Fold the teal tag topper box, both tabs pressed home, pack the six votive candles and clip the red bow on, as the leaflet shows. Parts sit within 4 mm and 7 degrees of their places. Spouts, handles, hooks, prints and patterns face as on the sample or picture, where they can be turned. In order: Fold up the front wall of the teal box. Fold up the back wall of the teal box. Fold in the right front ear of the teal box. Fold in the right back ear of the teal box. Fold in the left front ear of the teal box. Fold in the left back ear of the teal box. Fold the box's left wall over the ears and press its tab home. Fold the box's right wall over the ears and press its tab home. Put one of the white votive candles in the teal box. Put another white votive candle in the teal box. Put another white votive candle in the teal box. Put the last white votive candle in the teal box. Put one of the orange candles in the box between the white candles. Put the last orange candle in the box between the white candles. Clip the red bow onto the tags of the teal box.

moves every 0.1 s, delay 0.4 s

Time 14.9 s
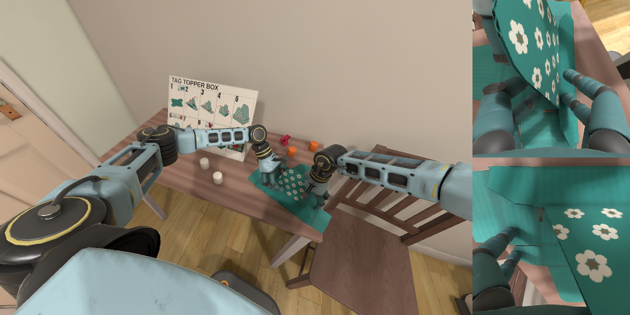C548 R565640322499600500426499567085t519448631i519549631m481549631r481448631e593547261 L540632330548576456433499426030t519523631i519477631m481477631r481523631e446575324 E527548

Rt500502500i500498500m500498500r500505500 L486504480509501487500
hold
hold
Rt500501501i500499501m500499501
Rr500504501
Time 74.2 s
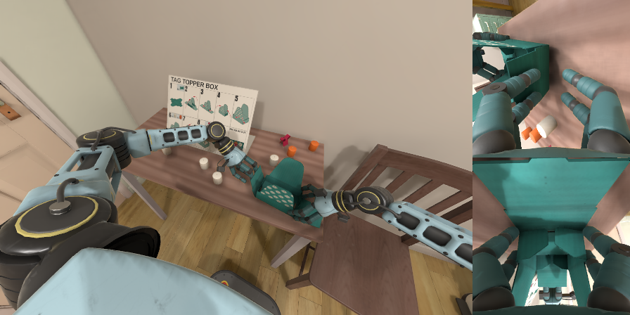C549 R555636312446578531449499414082t519451631i519549631m481551631r481449631e616567229 L511630338560572465438569537027t519522631i519478631m481478632r481522631e416572316 E527548

Rm500480501 Lm500500501
Rr500519501
hold
Rm500479500r500520501 L503499497501500501500
L507498494
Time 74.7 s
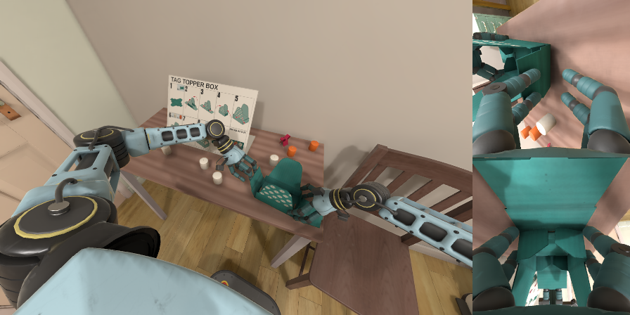C549 R555636312450581529449499414082t519451631i519549631m481551631r481449631e615566231 L510628338559573466437568537027t519522631i519478631m481478631r481522631e416571316 E527548

Rm500478500r500521501 L511497492502501503500m500500499
L514496490503500506500
Rm500477500 L516495490506500509500
Rr500522501 L517493489508500512500
Rr500522500 L518494489509500515500e523489513
